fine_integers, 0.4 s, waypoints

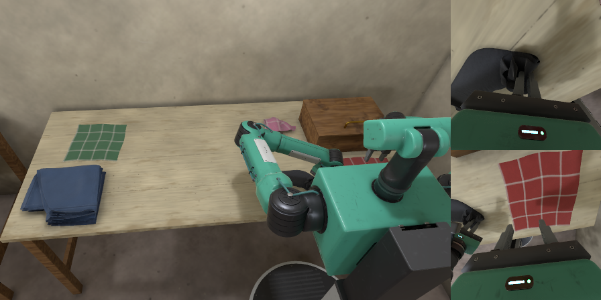R 432 -287 171, 0 0 -100, -5 -100 0, 56. L 415 -60 18, 9 6 -99, -81 -57 -10, 8. Base. Camera -359 505 1169, 67 -11 -74, -13 -99 3
43242,-28700,17065,-31394,733,21,5620,41487,-6002,1788,-27092,14045,-783,839,0,0,0

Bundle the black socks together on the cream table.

43282,-28709,17061,-31393,732,29,5620,41795,-5660,1807,-27183,14003,-736,833,3,-5,0
